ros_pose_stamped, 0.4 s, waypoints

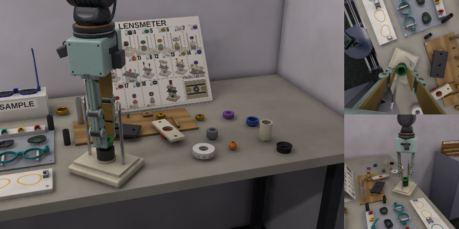R 647 309 102, 0 0 -100, 82 57 0, 40. Base. Camera 194 -435 547, 61 67 -42, 74 -67 -1
pose: {position: {x: 0.6466, y: 0.3091, z: 0.1015}, orientation: {x: 0.463, y: 0.887, z: -0.002, w: 0.000}}
gripper: {position: 0.0401}
base: {forward: 0.0000, left: 0.0000, turn_left: 0.000}

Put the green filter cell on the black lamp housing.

pose: {position: {x: 0.6469, y: 0.3094, z: 0.0971}, orientation: {x: 0.463, y: 0.887, z: -0.001, w: 0.002}}
gripper: {position: 0.0305}
base: {forward: -0.0001, left: 0.0002, turn_left: 0.000}
